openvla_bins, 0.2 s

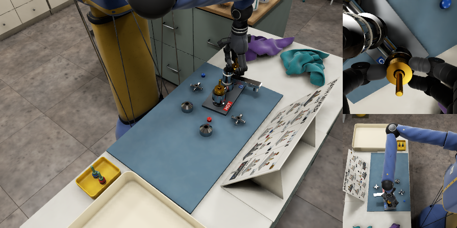R 270 -194 1215, 7 67 74, -23 -71 66, 30, tips 0 -30 159, 15 22 160, -15 23 160. Camera 885, -7 -67 -74

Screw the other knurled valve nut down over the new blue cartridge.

128 128 128 127 113 111 53 128 125 128 128 131 129 128 130 128
